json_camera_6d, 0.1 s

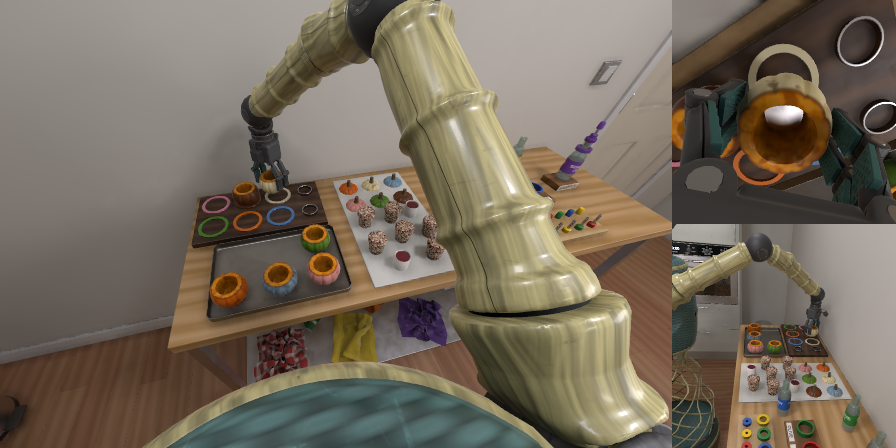R -219 -149 873, 0 71 70, 86 36 -37, 81. Base. Head -16 45. Camera 620, 0 -70 -71
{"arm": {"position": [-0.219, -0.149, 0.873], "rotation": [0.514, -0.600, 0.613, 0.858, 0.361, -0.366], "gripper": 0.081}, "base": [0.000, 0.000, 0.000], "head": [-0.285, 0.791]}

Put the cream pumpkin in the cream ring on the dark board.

{"arm": {"position": [-0.215, -0.151, 0.897], "rotation": [0.513, -0.606, 0.608, 0.858, 0.364, -0.362], "gripper": 0.078}, "base": [0.000, 0.000, 0.000], "head": [-0.285, 0.791]}
